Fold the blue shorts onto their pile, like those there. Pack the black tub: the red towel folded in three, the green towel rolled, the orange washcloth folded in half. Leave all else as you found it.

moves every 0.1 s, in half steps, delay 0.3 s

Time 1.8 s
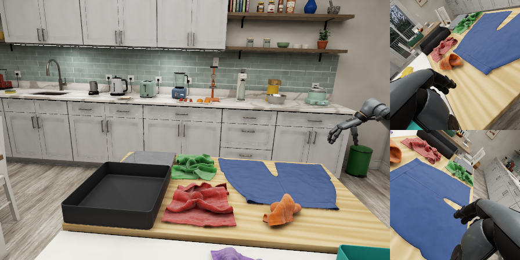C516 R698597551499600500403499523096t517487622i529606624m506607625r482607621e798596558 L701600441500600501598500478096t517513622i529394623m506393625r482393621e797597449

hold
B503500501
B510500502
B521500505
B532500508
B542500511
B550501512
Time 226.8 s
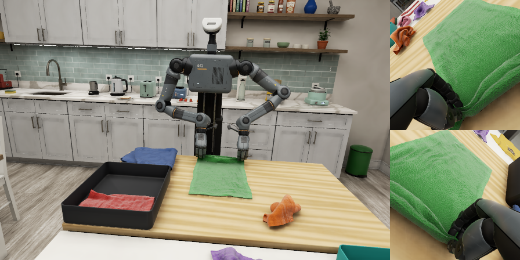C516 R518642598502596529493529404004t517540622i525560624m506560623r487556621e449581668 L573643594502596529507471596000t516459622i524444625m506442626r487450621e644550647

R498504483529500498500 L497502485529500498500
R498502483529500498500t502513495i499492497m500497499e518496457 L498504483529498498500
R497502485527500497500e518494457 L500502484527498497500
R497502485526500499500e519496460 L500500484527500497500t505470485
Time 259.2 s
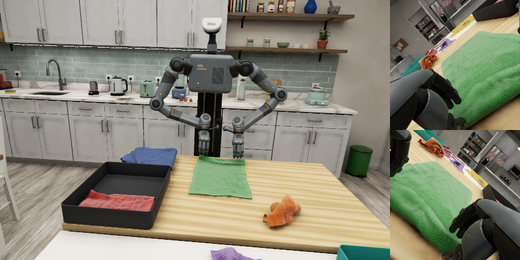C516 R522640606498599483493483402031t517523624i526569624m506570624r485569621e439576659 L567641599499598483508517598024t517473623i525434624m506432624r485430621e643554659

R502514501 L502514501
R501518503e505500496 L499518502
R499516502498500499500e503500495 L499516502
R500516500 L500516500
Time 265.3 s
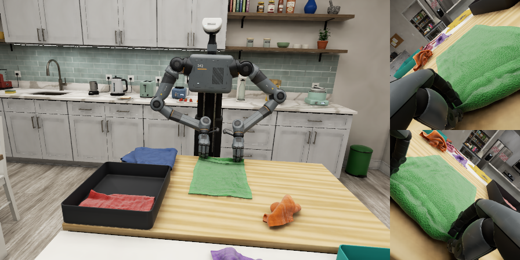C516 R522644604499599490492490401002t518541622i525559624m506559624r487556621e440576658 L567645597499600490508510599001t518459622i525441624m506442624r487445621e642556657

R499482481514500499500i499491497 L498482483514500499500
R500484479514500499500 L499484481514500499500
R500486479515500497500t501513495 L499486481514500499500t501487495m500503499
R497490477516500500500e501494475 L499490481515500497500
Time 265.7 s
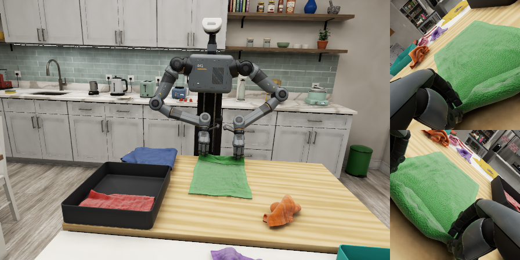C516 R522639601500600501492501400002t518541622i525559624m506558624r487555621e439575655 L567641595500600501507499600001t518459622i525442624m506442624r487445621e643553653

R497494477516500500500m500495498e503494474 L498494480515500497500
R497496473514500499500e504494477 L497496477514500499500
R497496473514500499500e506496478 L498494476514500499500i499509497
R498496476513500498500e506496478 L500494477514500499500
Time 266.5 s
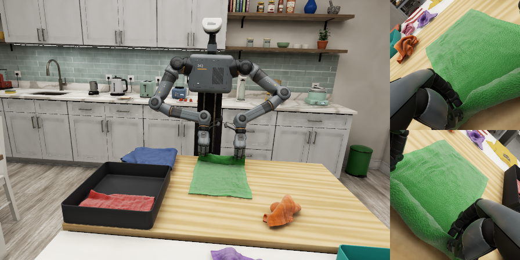C516 R521636593501598521492521403001t518541622i525559624m506558624r487554621e441574647 L567638587501598521507479597001t518459622i525442624m506442624r487445621e642551642

R501500498
hold
R500500500
L500500500
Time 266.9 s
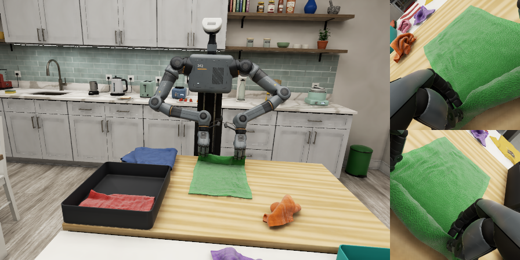C516 R521636590502597525493525403001t518540622i525558624m506558624r487554621e441573645 L566637585502597525507475597001t518459622i525442624m506442624r487445621e641551639

L501500498
R500500493503500499500 L500500493503500502500
R498500483505500499500 L499500486506500501500e496494479
R499502474510500499500 L500502477510500499500
R499504469513500498500 L498502471513500498500
R498506468513500498500 L497504473513498501500m500503499r500501500
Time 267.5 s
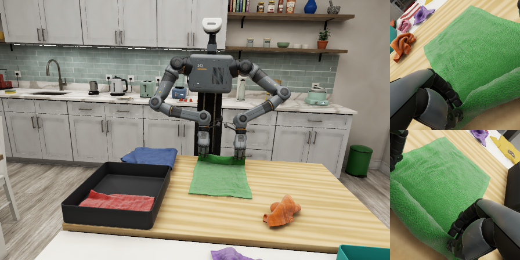C516 R521636590502597526493526404001t518540622i525558624m506558624r487554621e442573644 L566637584502597526507474596001t518459622i525442624m506442624r487445621e641550637

R497506470512500500500 L499504474512500500500
R497506473512500500500 L500506477513500498500
R498506476513500498500 L499506478513500498500
R498510476513500498500r500499500 L499510478513500498500
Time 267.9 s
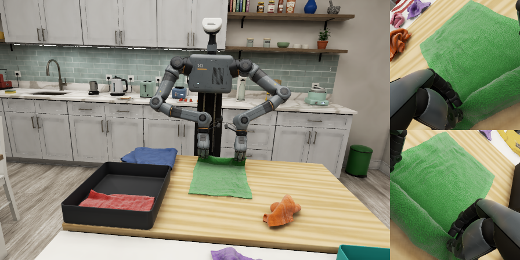C516 R521637583503594534493534406001t518540622i525558624m506558624r487554621e445572639 L566638579502594535507465594001t518459622i525442624m506442624r487446621e638550631

R499512478512500500500 L498512480512500500500
R499512481512500500500 L498512483512500500500
R499512486510500499500 L499510486510500499500
R497510489507500500500 L501508491507500500500
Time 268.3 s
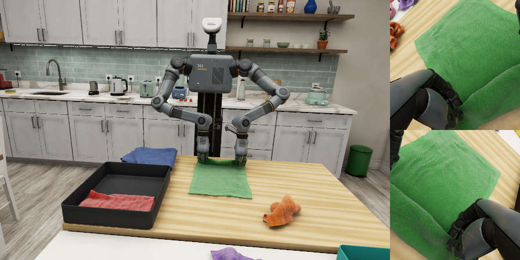C516 R520639578503590543493543410001t518540622i525558624m506558624r487554621e448571634 L566640575503590543507457590001t518459622i525442624m506442624r487446621e634551626

R500506493 L499506495504500500500
R500502496501500498500 L499504497
hold
hold
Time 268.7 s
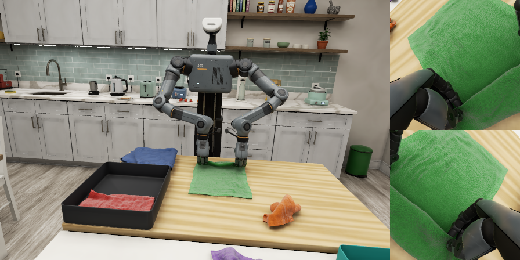C516 R520641576504587549494549413001t518540622i525558624m506558624r487554621e451571632 L565642572503587549507451587001t518459622i524442624m506442624r487446621e631552623

hold
hold
hold
hold
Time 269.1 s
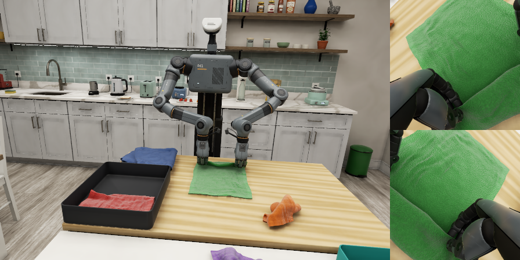C516 R520641575504587549494549413001t518540622i525558624m506558624r487554621e451571632 L565642572503587550507450587001t518459622i524442624m506442624r487446621e631552623

R500500500t501513495 L499500497t501487495
R499502497499500502500t500509497i500494498m500497499r500502500 Lt500492497i499506498m500502499r500499500
R500502496t499499500i500499500m500501500r500506500 L499502495498500499500t500501500i500501500m500498500r500495500
R500502496497500501500t499492501i500504500m500505500r499509500 L499502495496500500500t499509502i500496501m500495501r499492500
R500502496495500501500t499492501i500503500m500504500r499506500 L499502495496500500500m500496501
R499502497495500501500t499489501i501507501m500506501r499507500 L500502496496500500500t499511501i501493500m500494500r499493500
R500502496495500501500t500495501i500503501m500503501r500503500 L500502496496500500500t500504500i500498500m500499500r500498500
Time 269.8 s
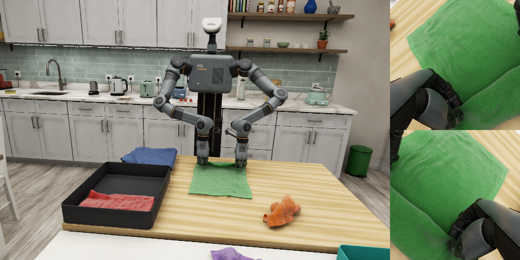C516 R520641574504587548494549413005t517538623i525559624m506559624r486559621e451571632 L565643571503588548506452587005t517462622i525441624m506440624r486442621e631552622

R500502493495500501500t500494500i501506500m500506500r499506500 L499500495493500500500t500506500i501494500m500495500r499494500
R500502493493500500500t500498500i500502500m500502500r500502500 L498500492493500500500t500502500i500498500m500498500r500498500
R498500492491500499500t500494500i501506500m500506500r499506500 L499500490490500501500t500506500i501494500m500493500r499493500
R498500492490500501500t500498500i500502500m500502500r500502500 L499500490490500501500t500502500i500499500m500498500r500498500
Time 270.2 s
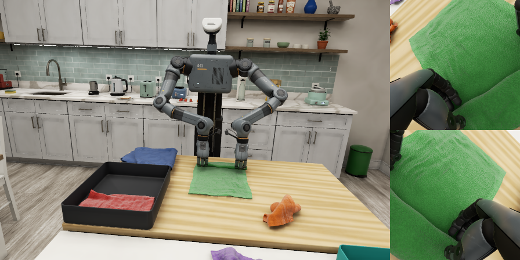C516 R520642573503589545493545411019t517529624i525564625m506564625r486565621e451571632 L565643570503589546506454589018t517471624i525436625m506436624r486436621e631553623

R499500490490500501500t500494500i501506500m500506500r500506500e494496499 L500500493490500501500t500506500i501494500m500494500r499494500
R501500491491500499500t500498500i500502500m500501500r500501500 L500500493490500501500t500502500i500498500m500498500r500498500
R500498493493500500500t500495500i500504500m500504500r500504500 L500500493493500500500t500505500i500495500m500496500r500496500
R500500496495500501500 L499500495494500499500
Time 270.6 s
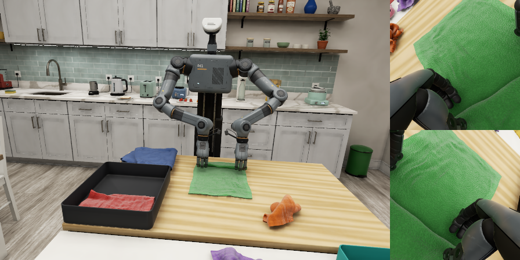C516 R520642571502592538493539408029t517524624i526570625m506570625r485570621e450571632 L565643567503592539507461592029t517476624i526431625m506430624r485430621e631553624

L499498497m500498500
R500500500498500499500 L500500500
hold
hold
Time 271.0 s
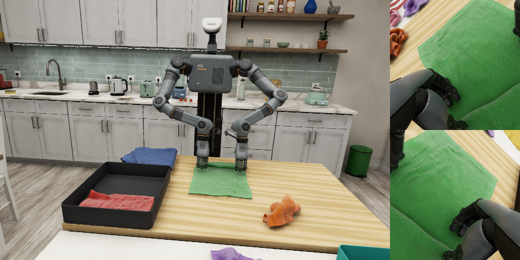C516 R520642570502594535493535407038t517520624i526573625m506574625r485574621e450571632 L565643566503594534507465594037t517480624i526426625m506427624r485426621e631554625

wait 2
R501488503496500500500t500498500i500502500m500502500r500502500 L500488504495500501500t500502500i500498500m500498500r500498500
R501478505491500499500 L500478507490500501500r500497500e517486510
R501470510486500501500t500496500i500505500m500505500r500504500 L500470512486500504500t500505500i500496500m500495500r500495500
R501466514483500502500t500498500i500502500m500502500r500502500 L500466516482500503500t500502500i500498500m500498500r500498500
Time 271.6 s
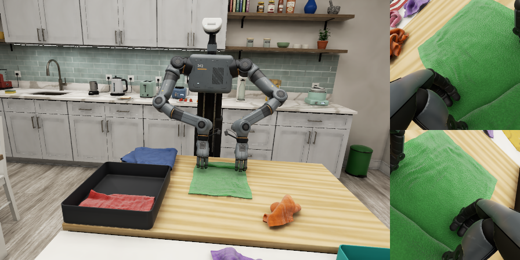C516 R520642570502594534493534406038t517519624i526574625m506574625r485574621e449571633 L565643566503594534507466594038t517480624i526426625m506426624r485426621e632554626

R502468517481500501500t500494500i501506500m500505500r499506500 L501468519480500502500t500506500i501495500m500494500r500495500
R501472519480500502500t500498500i500502500m500502500r500502500 L501472519480500502500t500502500i500498500m500498500r500498500
R501476519478500501500t500493500i501506500m500506500r499506500 L501476519480500502500t500507500i501494500m500494500r499493500
R501476519478500501500t500498500i500501500m500502500r500502500 L502478520478500501500t500502500i500498500m500499500r500498500
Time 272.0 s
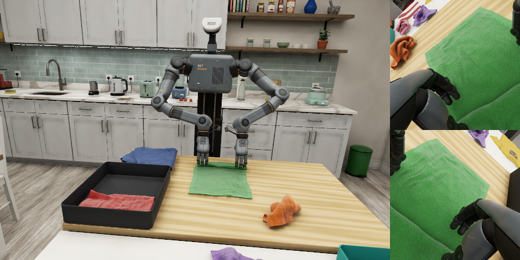C516 R520635571502597523493523403045t516516624i526578625m506578625r485578621e445571636 L565637568501597523507477597045t516484624i526422625m506422625r485422621e637551631

R501478522478498501500t500493500i501506500m500506500r499506500 L501478522478500501500t500507500i501493500m500494500r499494500
R503480523477498503500t500498500i500502500m500502500r500502500 L500480523477500500500t500502500i500498500m500498500r500499500
R502486524477500503500t500493500i501507500m500507500r499506500e487502518 L499484525477502500500t500507500i501494500m500493500r499493500
R503488527478500501500t501498500i500502500m500502500r500502500 L502488529478502501500t500502500i500498500m500497500r500498500
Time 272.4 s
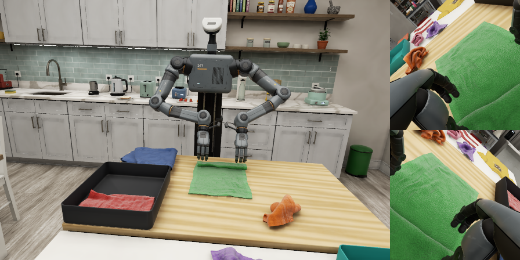C516 R520630575501600507493507401055t516511624i527582625m506583625r484583621e442572641 L565631572500600507507493599055t516489624i527418625m506418625r484417621e641551638

R501490531478500501500t501493500i501507500m500507500r499507500 L502490532477500503500t501507500i501493500m500493500r499493499
R501492533478500501500t500497500i500502500m500503500r500503500 L501492533477500503500t501503500i500497500m500497500r500497499
R502492536478500501500t500492500i501507500m500507500r499507500 L502494536478500501500t500508500i501493500m500493500r499493500
R503494539478500501500t500497500i500503500m500503500r500503500 L501494538478500501500t500503500i500497500m500497500r500497500
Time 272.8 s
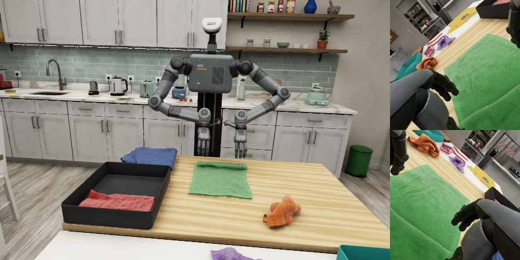C516 R521627580499600491493491401066t517506624i527588625m506588625r484588621e439572646 L566628577499600491507509599066t516494624i527412625m506412625r484412621e643551647

R504496537480500502500t500493500i501507500m500507500r499507500 L502496536480500502500t500507500i501493500m500493500r499493500
R502496532483500502500t500497500i500503500m500503500r500504500e496502514 L501498533483500502500t500503500i500497500m500496500r500496500e504496525
R502498524488500500500t500495500i500505500m500505500r500505500e498500508 L502500524487500502500t500504500i500496500m500495500r500495500
R502502517491500499500 L500500516492500502500t500502500r500498500
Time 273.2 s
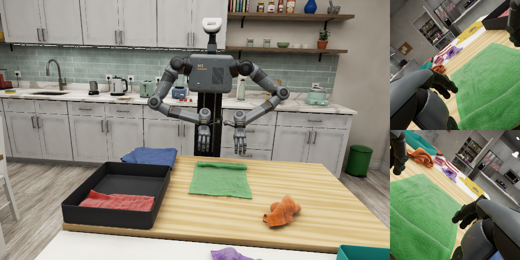C516 R521625587498597475493474404079t517499624i528594625m506594625r483594621e438574652 L566626584498597474507526596079t517501624i528406625m506406625r483405621e645551656

L499502509
L501500503498502499500
L500500500
R500498500 L500500500500500500500
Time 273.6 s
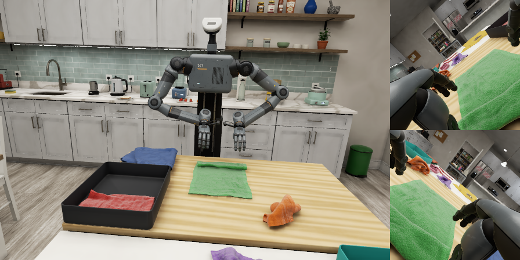C516 R521625592498594466493466406091t517493624i528600625m506600625r483600621e438574654 L566626588497594466506534594090t517506624i528400625m506400625r483400621e645551659

hold
Lt518490502i501494498m500497500r500499500
Lt547464496i502481491m500486498r499491498
Lt558436478i503469483m500467492r498478493
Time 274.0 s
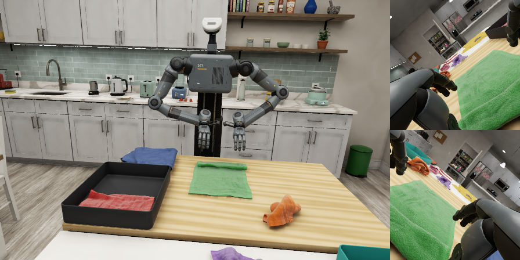C516 R522624592498594466493466406091t517493624i528600625m506600625r483600621e438574654 L567626589497594466507534594090t517506624i528400625m506400625r483400621e645551659

Lt537419459i504466476m500459484r497467485
Lt497424455i503478482m500466481r497468480
Lt481452470m500484488r498484489
Lt483479488i501495494m500491491r499491491
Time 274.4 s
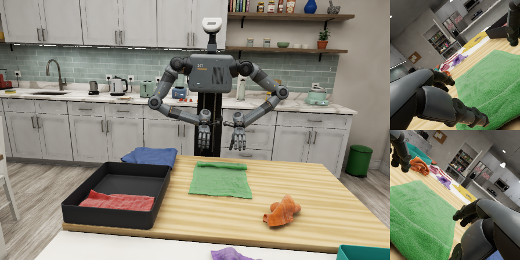C516 R521624592498594466493466406091t517493624i528600625m506600625r483600621e438574654 L566626589497594466507534594076t563474620i530382617m506383623r482390619e645551659

Lr499495495
Lt494497499i500498498
Rt517511502i501507497m500503500r500501500
Rt547537495i502517493m500517498r499509498
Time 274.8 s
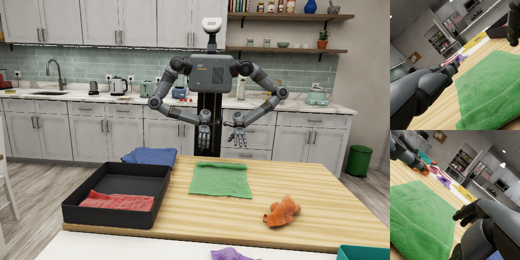C516 R521624592498594466493466406091t517493624i528600625m506600625r483600621e438574654 L566626589497594466507534594030t563400575i533359598m506349603r479359600e645551659

Rt558565478i504534480m500534491r498522493
Rt537581459i504533477m500542482r497532485
Rt497576455m500533480r497532481
Rt479548470m500516488r498517488
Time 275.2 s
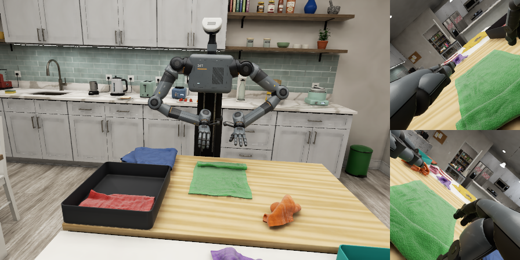C516 R521624592498594466493466406081t551515624i530612620m506611624r482606620e438574654 L566626589497594466507534594029t558397574i533357596m506347601r478356597e645551659

Rt480522488i501504495m500508492r499509491
Rt491506497r499505494
R500502500t496503499
R501510503499500502500i500501499r500502498 L499508502
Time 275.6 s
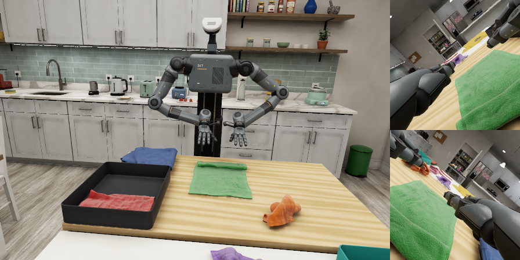C516 R521624592498594466493466406030t564599576i533640599m506650605r479639602e438574654 L566626589497594466507534594029t558397574i533357596m506347601r478356597e645551659

R500518507497500501500 L500516504498500499500
R501526510497500501500 L499526509497500501500
R502530513497500501500 L499530509497500501500
R504532514497500501500 L499532509496500500500
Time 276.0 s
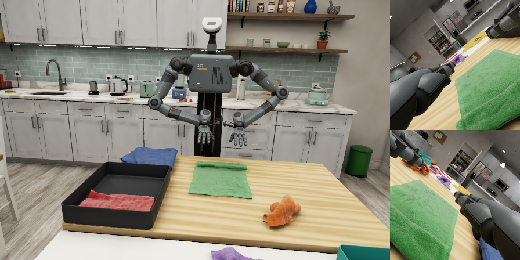C516 R522626592497594466493466406029t559603574i533643596m506653601r478644597e438574654 L566627589497594466507534594029t558397574i533357596m506347601r478356597e644552659

R505534512497500501500 L499534509
R504534509 L499534509498500499500
R500534507497500501500e508504498 L498534508497500501500
R500534507e508504498 L499534506497500501500
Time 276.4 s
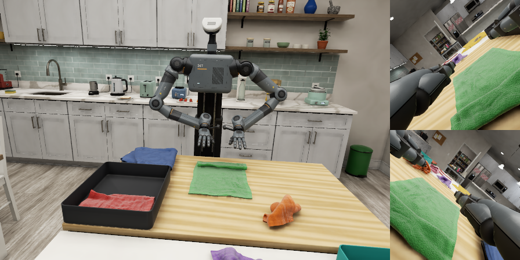C516 R522632595497593464493463407029t558603574i533643596m506653601r478644597e440576656 L566633591497593463507537593029t558397574i533357596m506347601r478356597e642555660

R500534507497500498500e509506501 L499534506
R500534507e511506502 L500532504498500499500
R500534507497500501500 L500532504497500501500
R500534507 L501534505
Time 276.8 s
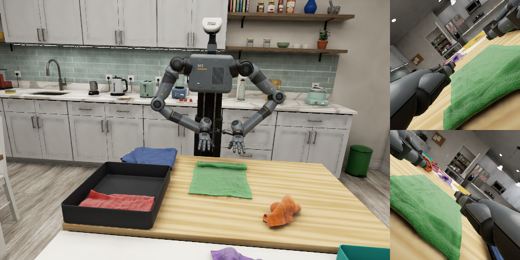C516 R523640596497592462493462408029t558603574i533643596m506653601r478644597e442577656 L566641592497592462507538592029t558397574i533357596m506347601r478356597e639559661

R501534505 L501536505
R500536504498500499500 L501536503498500499500
R499536502 L499534502
R499534497 L499534497e485514486
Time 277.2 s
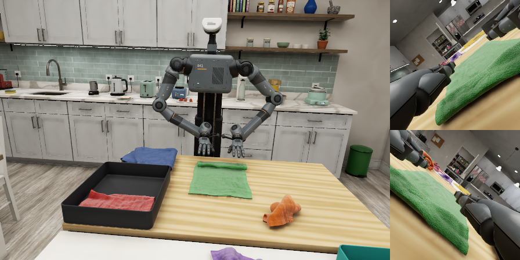C516 R523647597496592460493460409029t558603574i533643596m506653601r478644597e445578657 L566648593497592461507540592029t558397574i533357596m506347601r478356597e636562661

R498532492 L499532490
R498528483 L499528481
R497524477 L499524478
R497516473 L498514471
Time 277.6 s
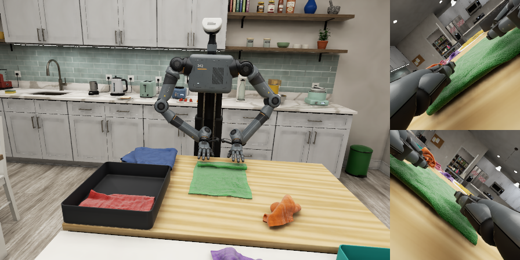C516 R523655597497591459493459409029t558603574i533643596m506653601r478644597e449580657 L566656593497591460507540591029t558397574i533357596m506347601r478356597e633566659

R498506468 L498506468
R498502464e506496478 L497502466
R498500464e504496477 L498500464
R498500464 L498500464
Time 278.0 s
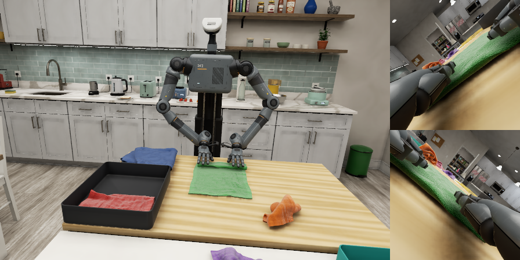C516 R522659592497591459493459409028t558603574i533643596m506653601r478644597e451580654 L566660588497592460506540591029t558397574i533357596m506347601r478356597e630568656

R498500464 L498500464
R497500466 L498498464
R497498466 L499498467
R498498468 L497498470
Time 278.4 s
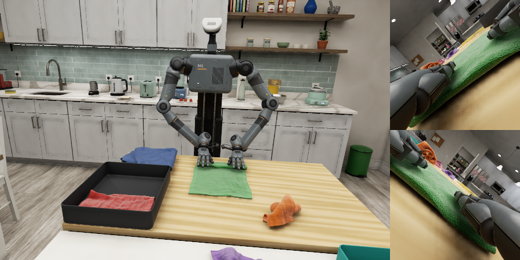C516 R522659584497591460493459409028t558603574i533643596m506653601r478644597e452579650 L565660580497592460507540591029t558397574i533357596m506347601r478356597e628569653

R499500474 L497500473
R499500481 L498500480
R497498485 L499498486
hold
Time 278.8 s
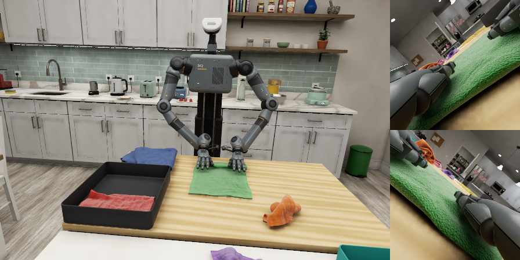C516 R521659577497591460493460409028t558603574i533643596m506653601r478644597e453579647 L565660573497592460507540591029t558397574i533357596m506347601r478356597e627570650

hold
hold
R502504501499500502500 L500504500497500501500
R500508500497500501500 L500508500
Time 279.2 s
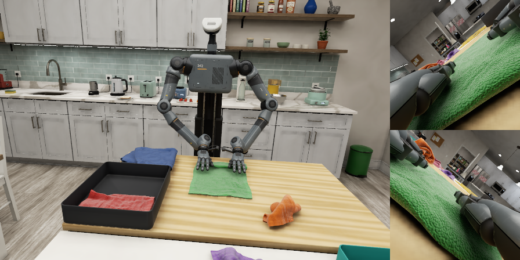C516 R521659575497591459493459409028t558603574i533643596m506653601r478644597e453578646 L564660571497592460507540591029t558397574i533357596m506347601r478356597e626570649

R502508501 L500508500497500501500
R502508501 L500508500
R502508501 L500508500497502501500
R500508500497500501500 L500508500
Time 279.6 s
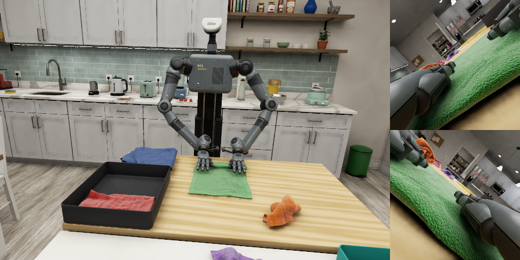C516 R521660575497591458493458409028t558603574i533643596m506653601r478644597e455579647 L565661571497591459506541591029t558397574i533357596m506347601r478356597e625570648

hold
R500502500500500500500
hold
hold
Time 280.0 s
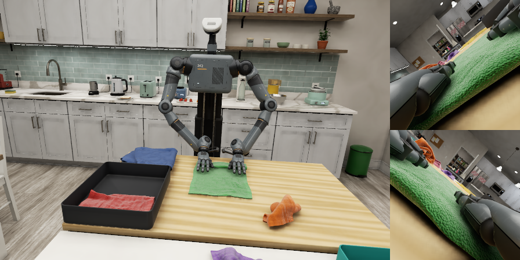C516 R521662575496590457493457410028t558603574i533643596m506653601r478644597e456579647 L565663571496590457507543590029t558397574i533357596m506347601r478356597e624571648

hold
Rt499500500
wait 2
R500500504 L500500504
R499500509t500500501 L499502509500498500500
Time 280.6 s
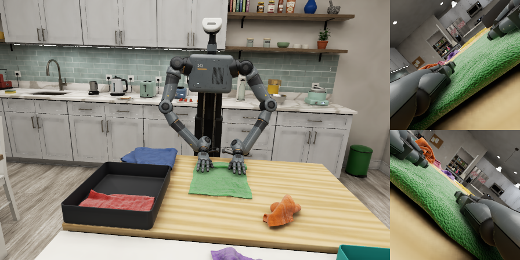C516 R521662575496591458493458410028t558603574i533643596m506653601r478644597e456579647 L565663571496590457507543590029t558397574i533357596m506347601r478356597e625571648

R500500512 L499502513
R499498513 L498502515
R498498515 L500502516501500498500
R500500516t500500499 L501502514
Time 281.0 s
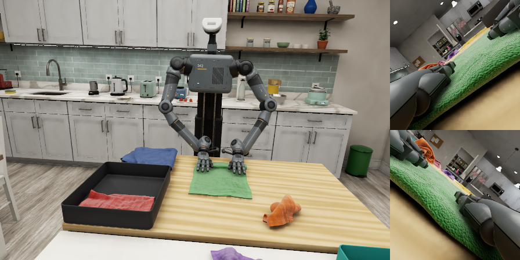C516 R521662576497591458493458410029t558603574i533643596m506653601r478644597e456579647 L565663572497590457506543590029t558397574i533357596m506347601r478356597e624571649

R503500515e496498500 L501500514
R503500515 L500500516
R501500514 L502500517
R500500516 L502500517
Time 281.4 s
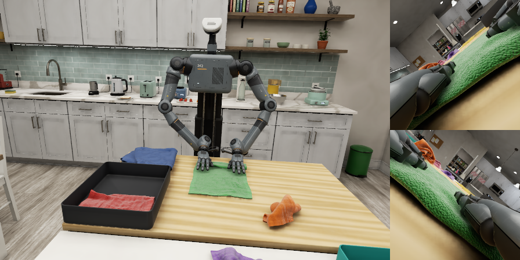C516 R521661580497591458493458410029t558603574i533643596m506653601r478644597e454579648 L565663575497591458507542590029t558397574i533357596m506347601r478356597e625571651

R502500517 L500500516e504496500
R503500515 L501500514
R502498513 L502498513
R500498512 L502498513
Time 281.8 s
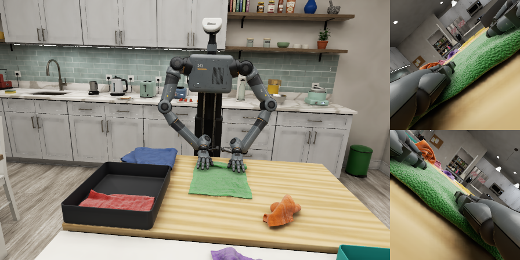C516 R521661583496590458493457410029t558603574i533643596m506653601r478644597e454580650 L565663579497591458507542590029t558397574i533357596m506347601r478356597e626571652

R500500512 L499498509
L499500506
R501500503 L500500504
hold
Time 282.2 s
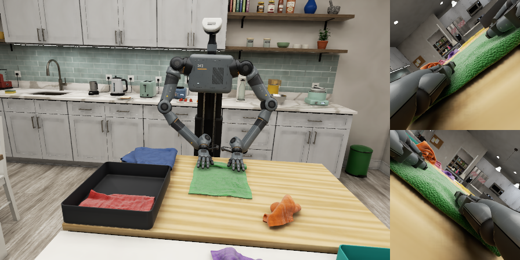C516 R522661586497591458493458410029t558603574i533643596m506653601r478644597e453580651 L565663581497591458506542590029t558397574i533357596m506347601r478356597e627570653

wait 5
R500502500 L500502500
hold
hold
hold
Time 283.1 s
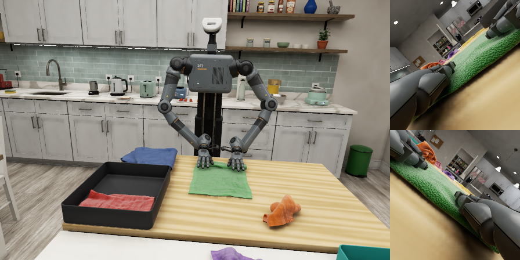C516 R522661586496591458493458410029t558603574i533643596m506653601r478644597e453580651 L565663582497591458506542590029t558397574i533357596m506347601r478356597e627570653

R499502502 L499502502
R500502504 L500502504
R499500509 L500502507
R500500512 L501500510
R500500512 L502500513
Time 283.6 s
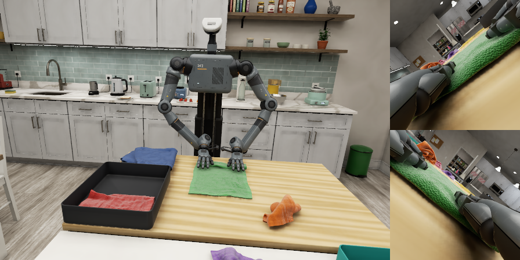C516 R522662586496591458493458410029t558603574i533643596m506653601r478644597e454580651 L565664582497591458506542590029t558397574i533357596m506347601r478356597e627570653

R502500513 L502502513
R500502512 L502502513
R500502512 L500502512
R500500512 L500500512
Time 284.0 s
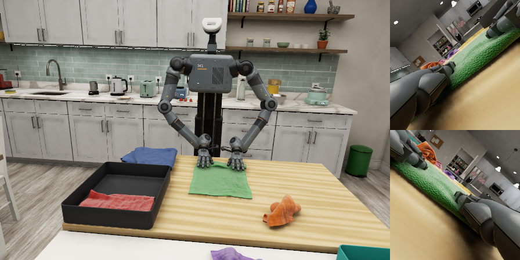C516 R522662589496591458493457410029t558603574i533643596m506653601r478644597e453580653 L565664585497591458506542590029t558397574i533357596m506347601r478356597e627570654

R502500513501498498500 L500500512
R502500513 L502502513
R500502512500500500500 L502502513
R500502512 L502500513
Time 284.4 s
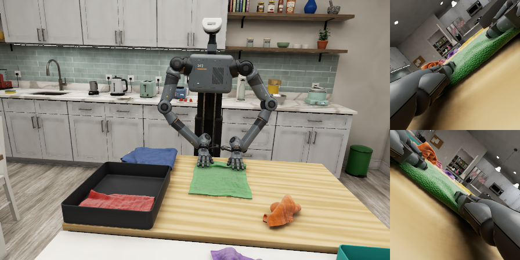C516 R522662591497591458494458410029t558603574i533643596m506653601r478644597e453580654 L566664587497591458506542590029t558397574i533357596m506347601r478356597e628570656

R502500513 L502500513t500499499
R502500513m500499501 L500500512
R500500512 L500500512
R501502510 L501500510
